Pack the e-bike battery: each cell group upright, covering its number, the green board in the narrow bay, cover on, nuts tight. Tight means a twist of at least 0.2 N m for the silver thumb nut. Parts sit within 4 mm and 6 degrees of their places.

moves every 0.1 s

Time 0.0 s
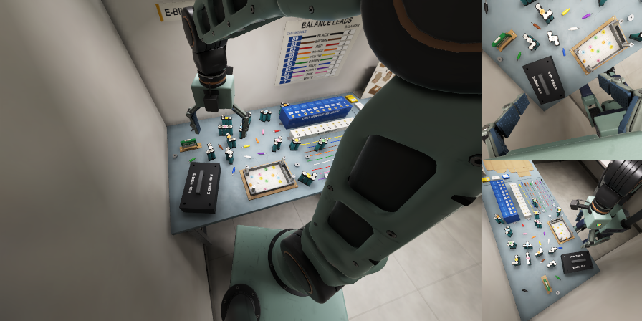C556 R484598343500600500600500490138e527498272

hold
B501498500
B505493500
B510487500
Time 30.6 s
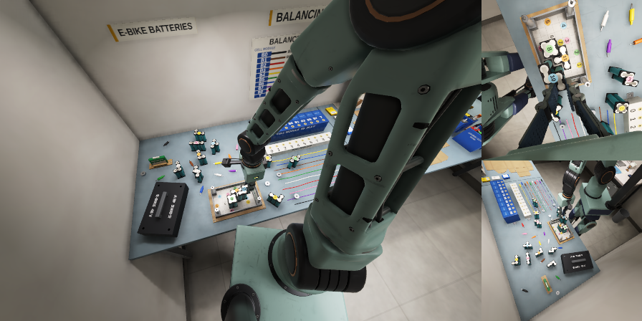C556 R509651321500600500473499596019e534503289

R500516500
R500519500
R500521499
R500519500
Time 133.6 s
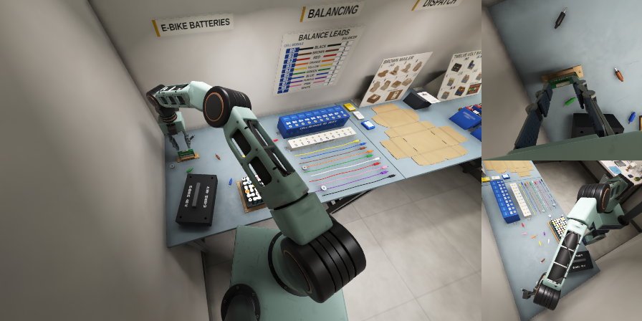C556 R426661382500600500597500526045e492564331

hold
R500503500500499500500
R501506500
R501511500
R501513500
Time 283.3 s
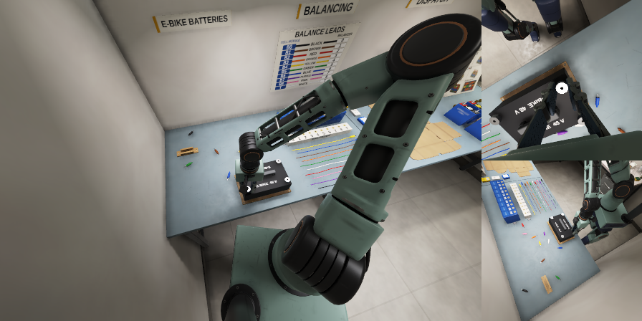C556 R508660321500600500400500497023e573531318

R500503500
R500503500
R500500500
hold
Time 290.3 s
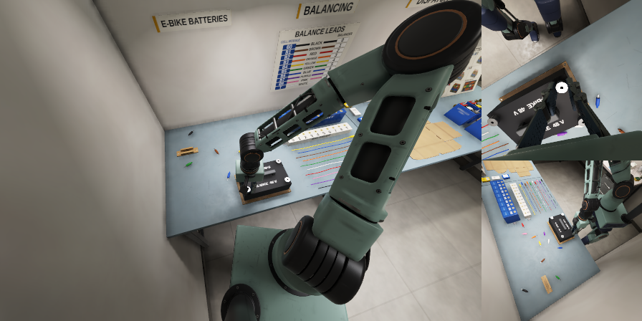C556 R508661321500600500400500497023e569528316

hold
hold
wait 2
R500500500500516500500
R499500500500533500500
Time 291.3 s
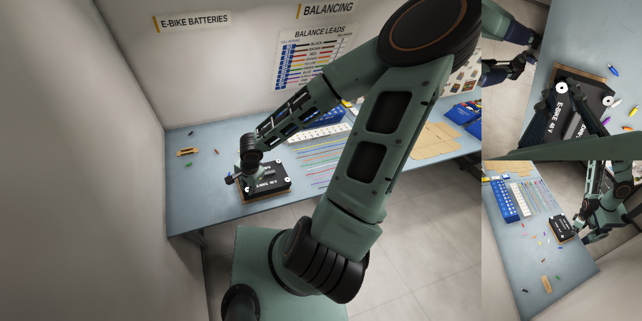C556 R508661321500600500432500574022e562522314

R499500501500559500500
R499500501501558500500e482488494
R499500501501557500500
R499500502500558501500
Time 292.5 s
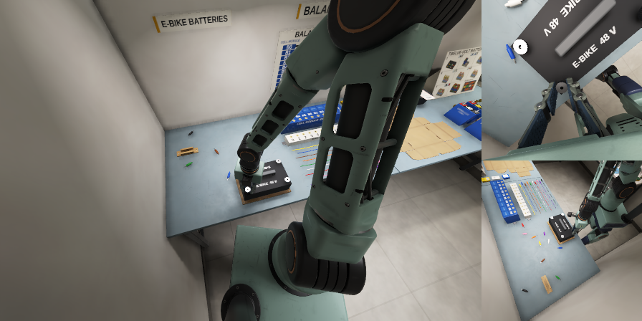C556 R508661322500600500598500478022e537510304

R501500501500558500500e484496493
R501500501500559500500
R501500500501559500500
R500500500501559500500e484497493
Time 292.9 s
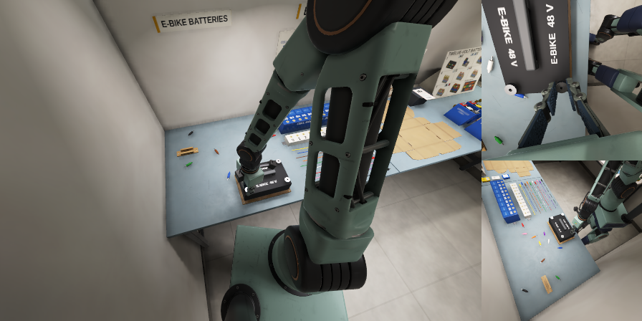C556 R508661322500600500536500407022e530509301

R500500500500558500500
R500500499500556500500
R500500499500549500500e478498490
R500500499500539500511
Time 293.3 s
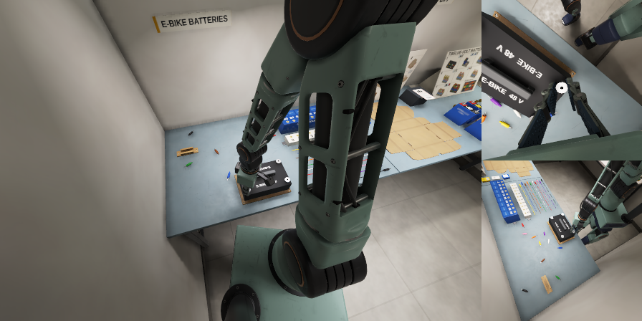C556 R508661322500600500456500410022e523508298

R500500499500523499500
hold
hold
hold
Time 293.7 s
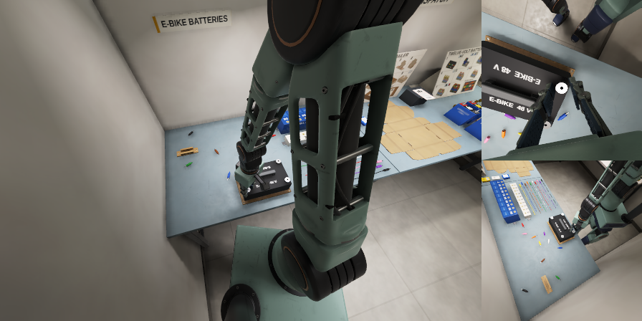C556 R509661321500600500438500421033e520508297

hold
R500500500500484500500
R500500501500467500500
R501500501500454500500
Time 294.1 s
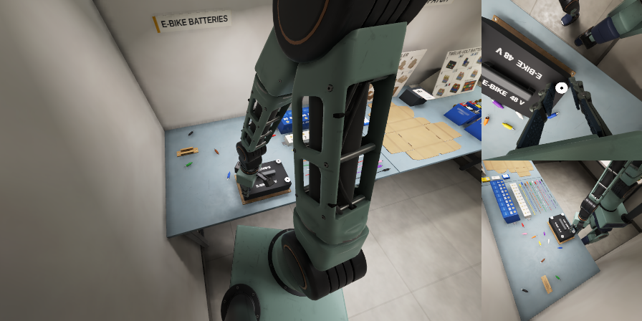C556 R509661322500600500468500405033e521508297

R500500501500446500500
R500500500500443500500
R500500501500443500500
R500501501500443500500
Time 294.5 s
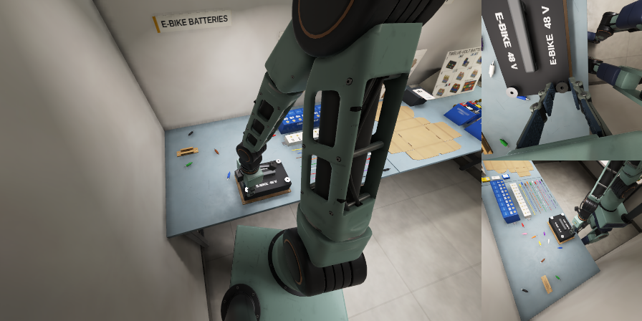C556 R509661322500600500551500414033e527508299

R500501501500442500500
R500500500500443500500
R499499500500443500500
R500500500500442499500e520505509
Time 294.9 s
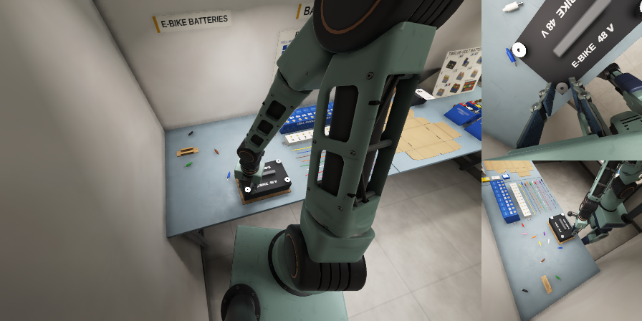C556 R508661322500600500596500473033e533509302

R500501501500442499500
R500500501500443500500
R499500500499443500500
R499500499500442500500
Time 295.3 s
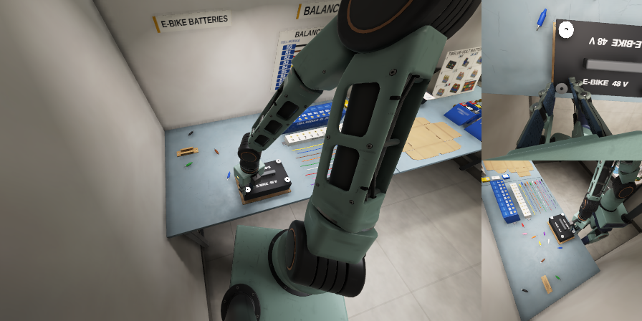C556 R508661322500600500575500566033e542512306

R499500499500442500500
R500500499500443499500e520509509
R500500500500443499500
R500500499500442500500
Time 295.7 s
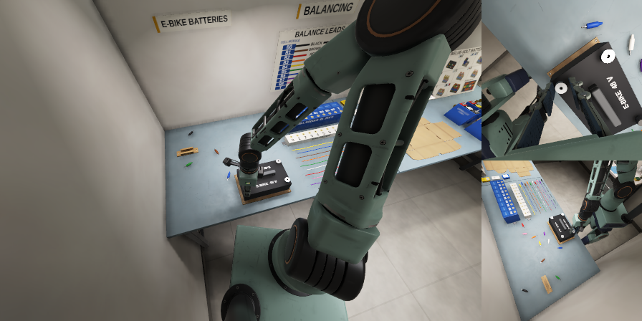C556 R508661322500600500498500600033e550515310

R500501499500442500500
R500501499500442500500e520512509
R500500499500442500500
R501500499500442500500
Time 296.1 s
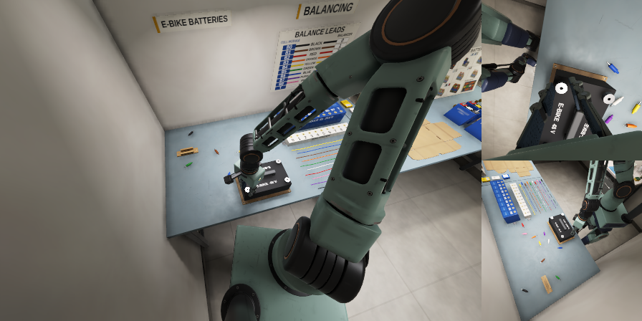C556 R508662321500600500429500570033e559520313

R501500499500444499500e518513506
R500500500500450499500
R500500501500461500482
R500500500500478500500
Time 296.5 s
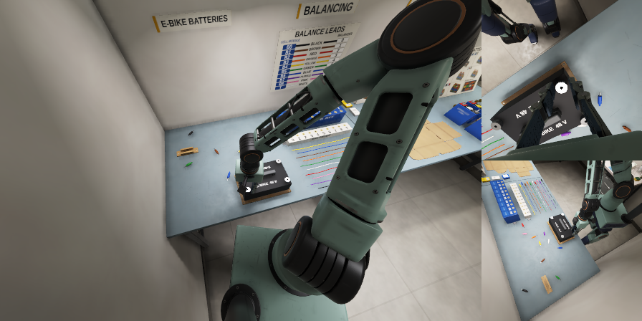C556 R508661321500600500400500500028e565525315

hold
hold
hold
hold
hold
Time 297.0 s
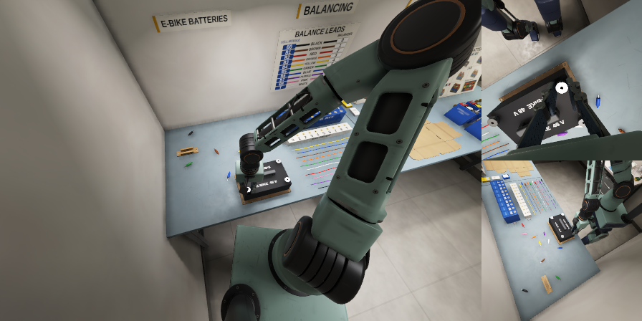C556 R508661321500600500400500497023e565525315

hold
R500500500500516500500
R499500500500533501500
R499500500500546501500e489491496
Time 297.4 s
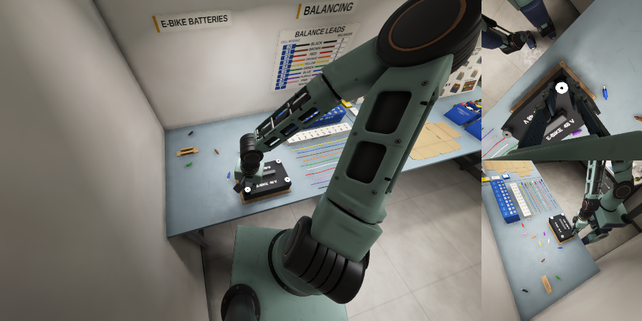C556 R508661321500600500402500521023e563523314

R499500500500554500500
R499500500500558500500
R499500501500558500500e483489493
R499500501500559501500
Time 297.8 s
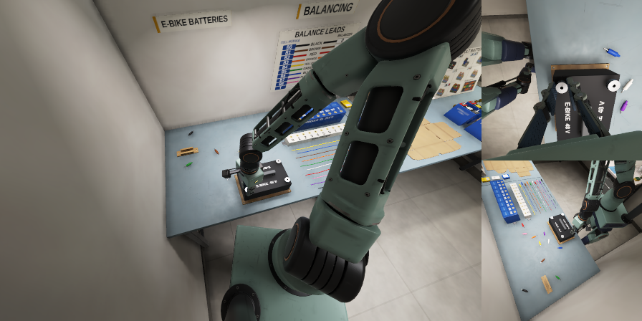C556 R508661322500600500461500592023e556519312

R499500501500559501500
R499500501500559500500e481490493
R499500502500558500500
R499500502500558500500
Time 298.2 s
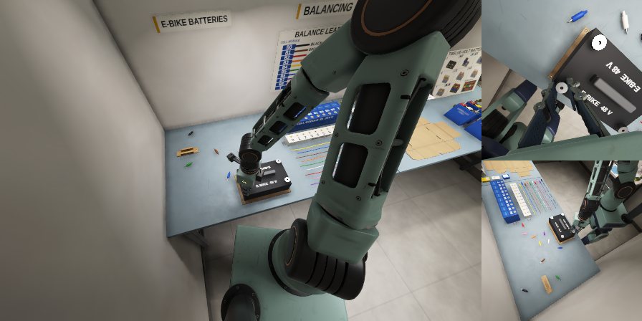C556 R508662322500600499537501593023e548514309

R500500502501559500500
R500500502501558500500e481493492
R500500502500558500500
R500500502500559500500
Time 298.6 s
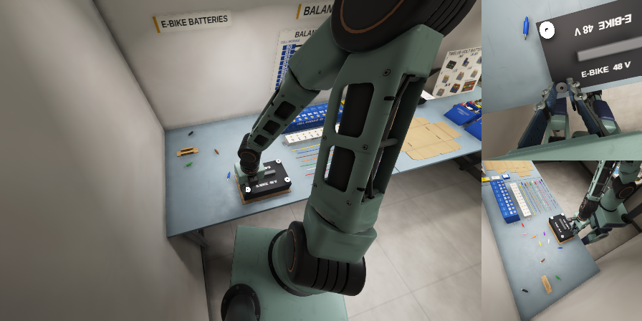C556 R508662322500600499598500519023e540511306

R500500501501559500500
R501500501501558500500
R501500501500559500500
R501500501500559500500
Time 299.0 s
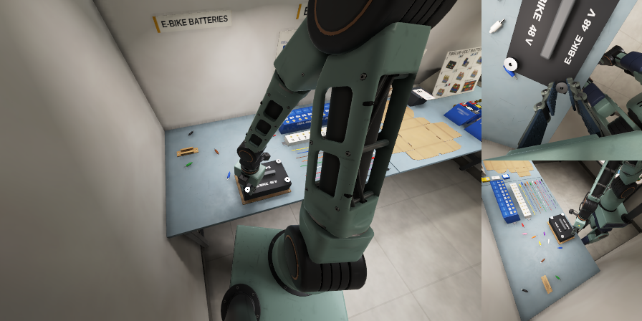C556 R508662322500600500577500436023e531509302

R501500501500559500500e485498493
R500500500500558500500
R500500500500559500500
R500500500500559499500
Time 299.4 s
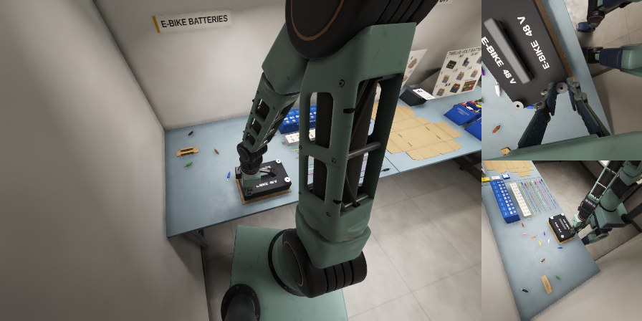C556 R509662322500600500499500400023e525508299

R500500500500558500500e487499495
R500500499500549500500
R500500499500539500510
R500500499500522500500e490500495
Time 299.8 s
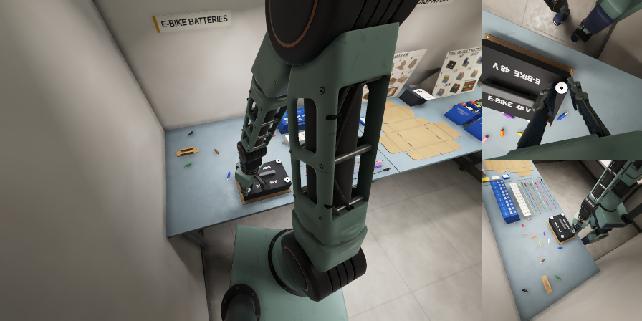C556 R509662322500600500436500423031e520508297

R500500500500507500500
R500500500
hold
hold
R500500500500484500500
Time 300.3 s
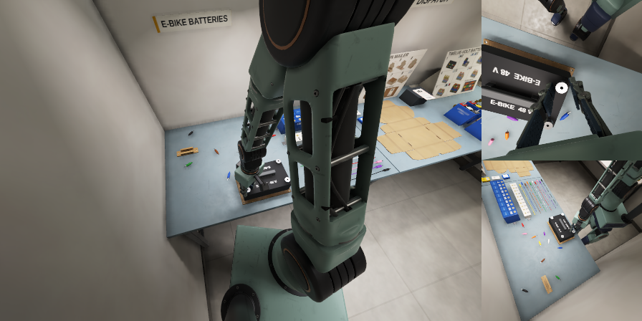C556 R508662322500600500435500424033e518508296

R500500500500466500500
R501500500500453499500
R501500501500446499500
R500500501500442500500
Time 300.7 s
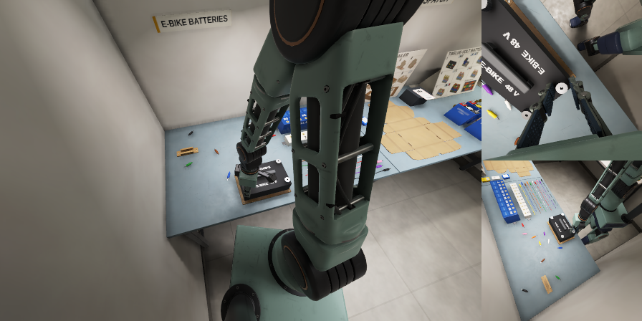C556 R509662322500600500494500400033e521508298

R500500501500441500500
R500500501500442500500e517502508
R499500501500443500500
R500500501500442500500
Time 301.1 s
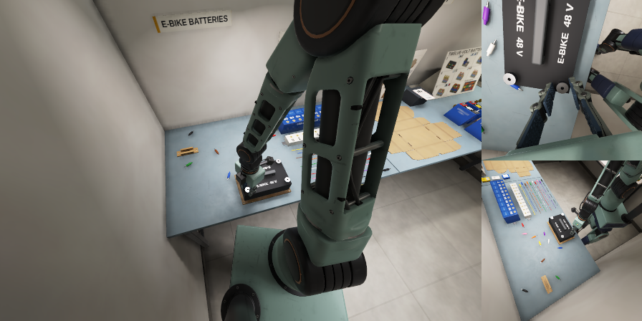C556 R509662322500600500565500424033e528509301

R500500500500441499500
R499500500500442499500
R499500500500442500500e521505509
R500500500499442500500
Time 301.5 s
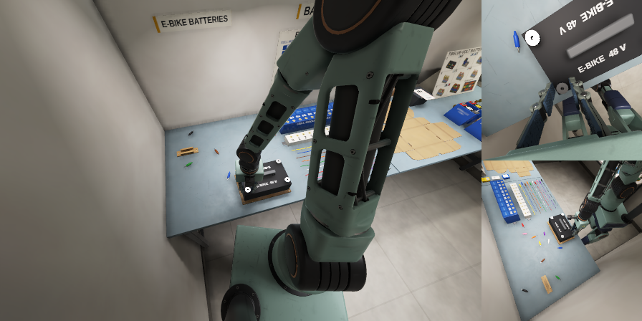C556 R508662322500600500599500515033e535510304

R500500500500442500500
R499501500500443500500
R499501499500443499500
R500500499500441499500
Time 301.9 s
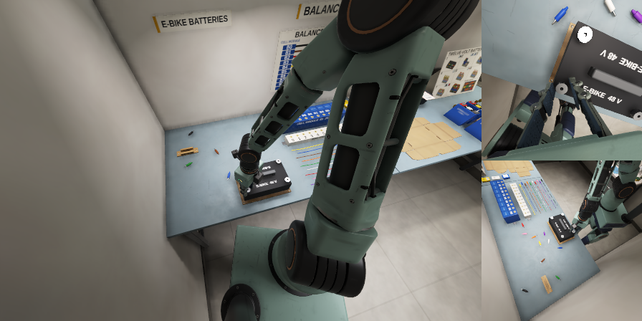C556 R508662322500600500552500586033e543513307

R500500499500442500500e523509508
R500500499500442500500
R500500500500442500500
R500500499500442500500
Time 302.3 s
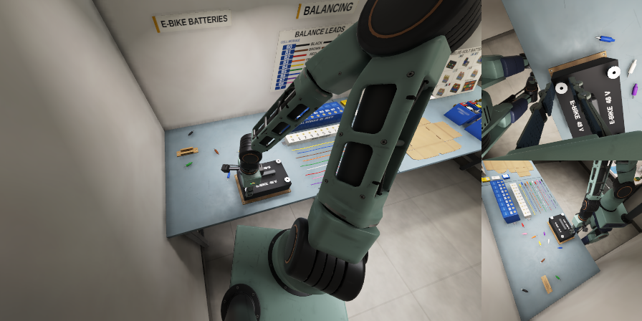C556 R508662322500600500477500597033e552516310

R500500499500442499500e521513509
R501500500500442499500
R501500500500444500500
R501500500500449500500
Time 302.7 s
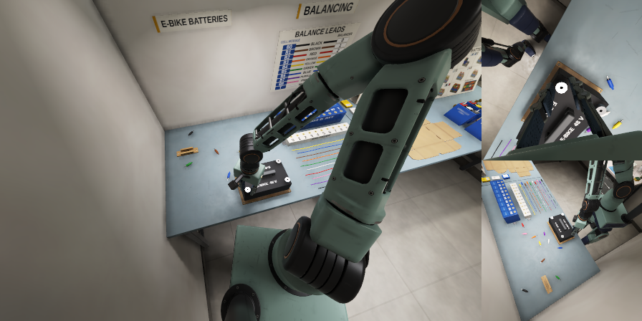C556 R508661321500600500406500534033e561522314

R500501500500461500482
R500501500500478500500
R500500500500493500500
R500499500500499500500
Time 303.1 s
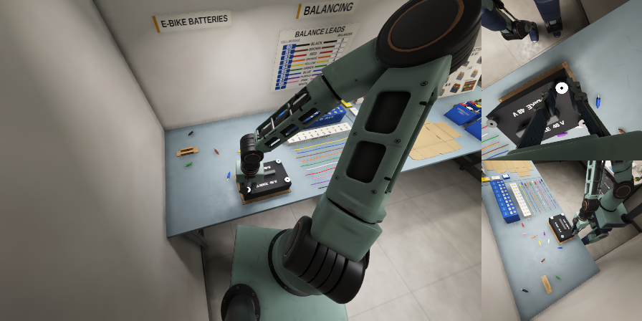C556 R508662321500600500400500497024e563524315

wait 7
R500498500
hold
hold
R499498500500516500500e498497499
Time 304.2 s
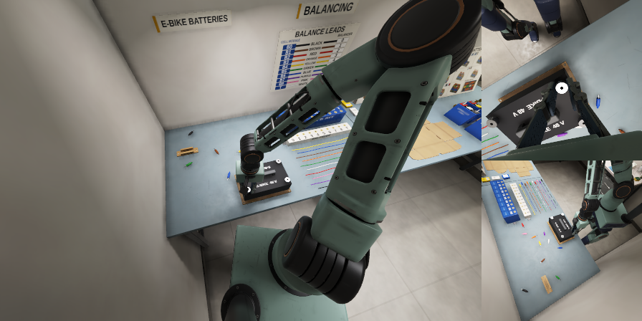C556 R508662321500600500400500497023e563524315

R499498500500533500500
R499498500500546500500
R499498500500554500500
R499498500500558500500e483488492
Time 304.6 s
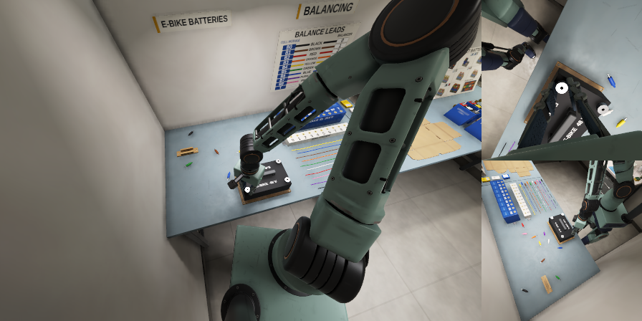C556 R508662321500600500418500558023e558520313

R499498500500559500500
R499498501500559500500
R499498501500560500500
R499498501501559500500e482490491
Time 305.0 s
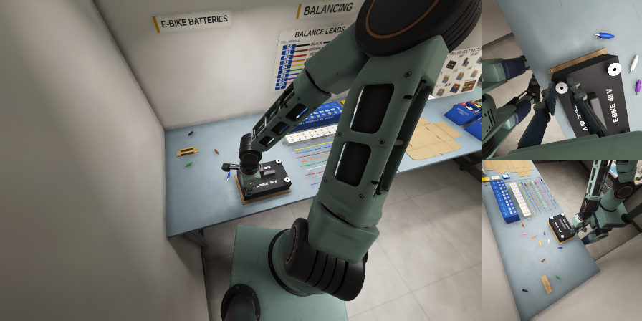C556 R508662322500600499494501600023e549515310

R499498502501558500500
R499498502500559501500
R499498502501558501500
R500498502501558500500
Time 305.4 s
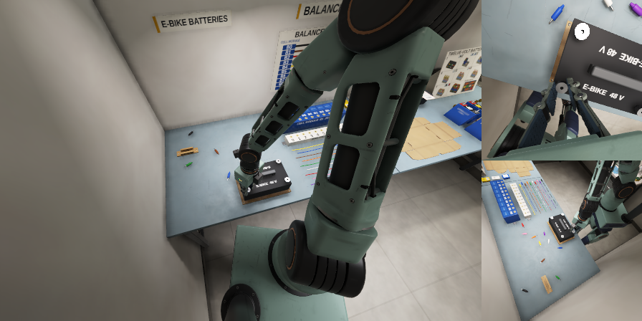C556 R508662322500600500573500568023e541512307

R500498502500559500500
R500498502500559500500
R500498502501558500500
R500498501501559500500
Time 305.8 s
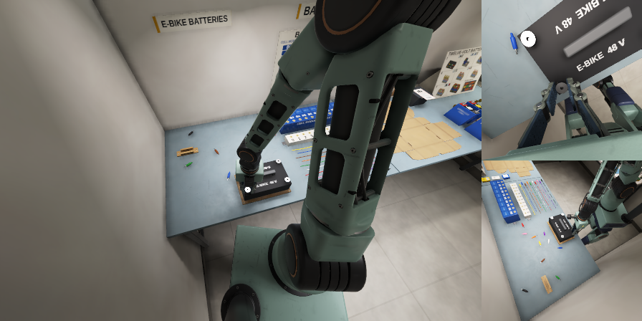C556 R508662322500600499600500498023e533510303

R501498501501559500500
R501498501501558500500e487497492
R501498501500559500500
R501498500500559500500
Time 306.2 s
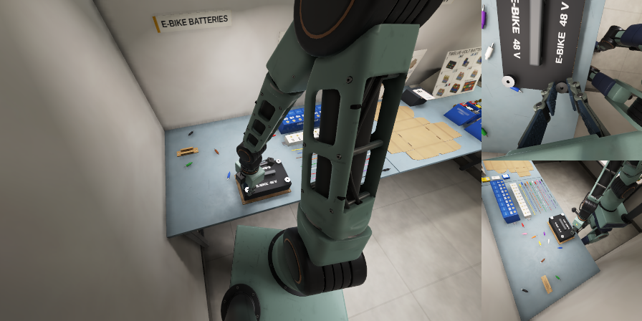C556 R509662322500600499552500415023e527509301

R500499500500559500500
R500499500500560500500
R500499499500557500500
R500498499500550499500
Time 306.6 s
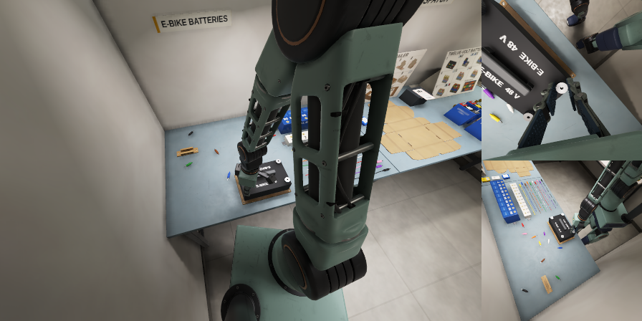C556 R509662322499600500467500406023e521508298

R500498499500539499510
R500498499500522500500
R500499499500507500500
hold
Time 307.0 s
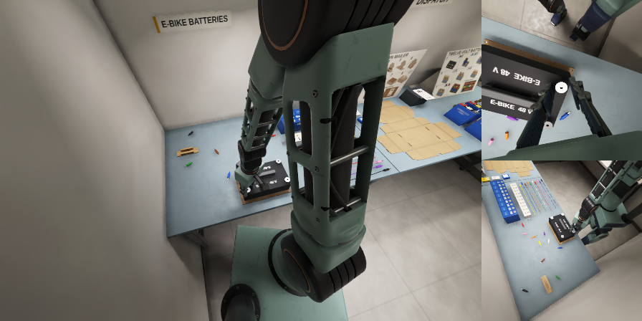C556 R508662322500600500434500425034e518508296

hold
hold
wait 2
R500501500
hold
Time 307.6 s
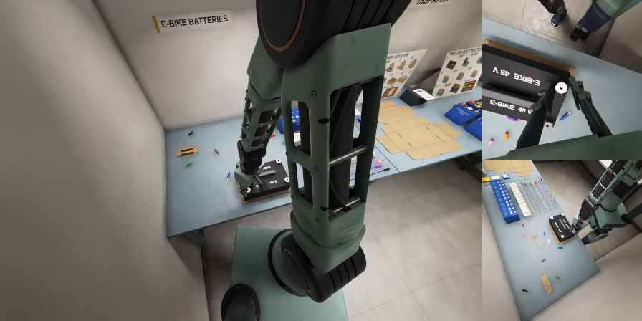C556 R508662321500600500435500424034e517508296

hold
hold
R501500500500484500500
R501500500500467500500
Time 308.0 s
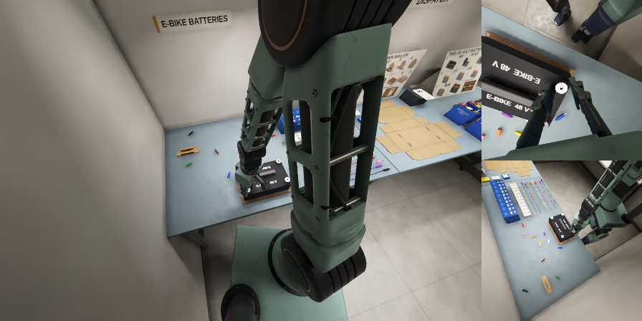C556 R509662322500600500449500414034e518508296

R501500500500454500500e514500506
R500500501500446500500
R500500501500442500500
R500500501500441500500
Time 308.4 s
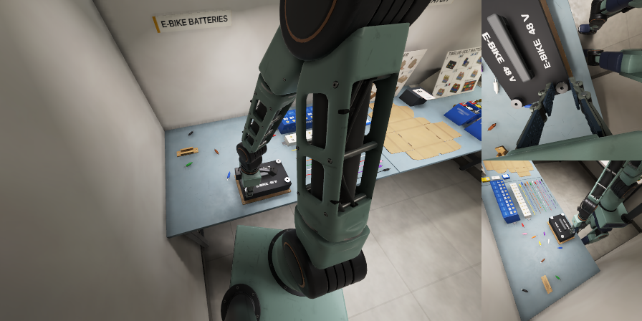C556 R509662322500600500528500404034e523508299

R500500501500442500500
R500500501500443500500
R500500501500441500500e518503508
R500500500500441500500
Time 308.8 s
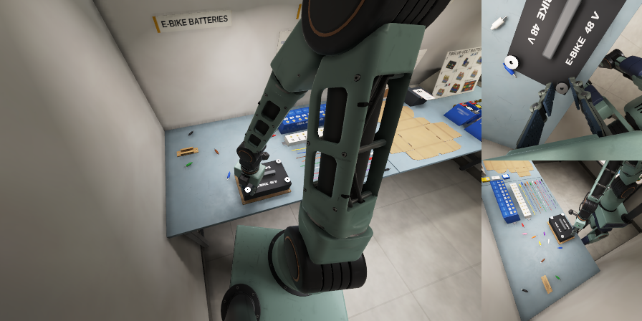C556 R509662322500600500592500461034e530509302

R499500500500442500500
R499500500500443499500
R499500501500442500500e520506508
R500500500500442500500
